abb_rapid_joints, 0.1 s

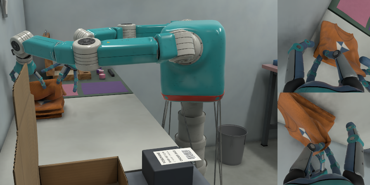R joints 95 3 -71 55 69 -62 -23, 564 167 157, 43 35 -83, -20 94 29, 0, tips 0 -5 123, 76 0 122, 0 9 124, -83 0 119. L joints 80 40 -56 46 -85 71 -62, 687 225 158, 29 -42 -86, 11 -88 46, 2, tips 0 6 122, 40 0 123, 0 -10 123, -75 0 122. Torso joints 386. Base. Camera -21 1344 484, 19 -94 -28, -98 -20 0
T_ROB_R: MoveAbsJ [95.4,3.3,-71.0,55.1,68.7,-62.1,-22.7], vmax, fine, tool0;
T_ROB_R: g_MoveTo 0.2;
T_ROB_R: Set_thumb [0.0,-5.0,122.9];
T_ROB_R: Set_index [75.6,0.0,121.9];
T_ROB_R: Set_middle [0.0,8.6,124.0];
T_ROB_R: Set_ring [-83.0,0.0,118.9];
T_ROB_L: MoveAbsJ [79.7,40.3,-55.8,46.3,-84.5,71.3,-61.9], vmax, fine, tool0;
T_ROB_L: g_MoveTo 2.3;
T_ROB_L: Set_thumb [0.0,5.6,122.1];
T_ROB_L: Set_index [39.7,0.0,123.0];
T_ROB_L: Set_middle [0.0,-10.1,123.1];
T_ROB_L: Set_ring [-75.4,0.0,121.8];
Set_torso [385.5];
Set_base [0.0,0.0,0.0];

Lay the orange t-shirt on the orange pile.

T_ROB_R: MoveAbsJ [95.2,2.7,-70.5,55.0,68.5,-61.3,-21.9], vmax, fine, tool0;
T_ROB_R: g_MoveTo 0.0;
T_ROB_R: Set_thumb [0.0,22.8,100.0];
T_ROB_R: Set_index [75.2,0.0,122.1];
T_ROB_R: Set_middle [0.0,-30.5,86.2];
T_ROB_R: Set_ring [-85.4,0.0,116.9];
T_ROB_L: MoveAbsJ [79.7,41.3,-56.2,47.0,-84.5,72.4,-61.7], vmax, fine, tool0;
T_ROB_L: g_MoveTo 0.0;
T_ROB_L: Set_thumb [0.0,-20.7,100.7];
T_ROB_L: Set_index [40.4,0.0,123.4];
T_ROB_L: Set_middle [0.0,27.2,89.0];
T_ROB_L: Set_ring [-75.4,0.0,121.7];
